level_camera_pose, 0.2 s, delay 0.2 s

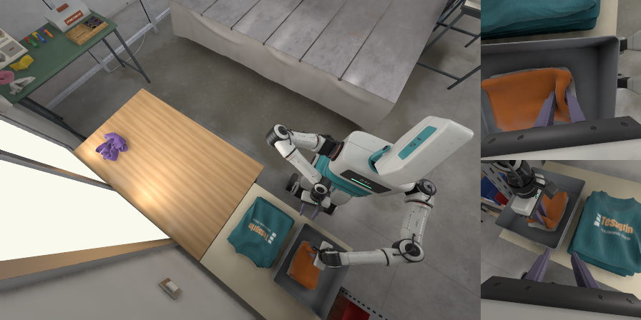R 336 1045 66, -4 90 -44, -93 12 34, 52. L 388 1189 -130, 0 100 0, 51 0 86, 26. Base. Camera 1241, -3 94 35, 100 3 0
R584761266496590456407512534052 L597797217500600500551500586026 B500500500

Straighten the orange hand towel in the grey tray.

L596798216500600500551500586009
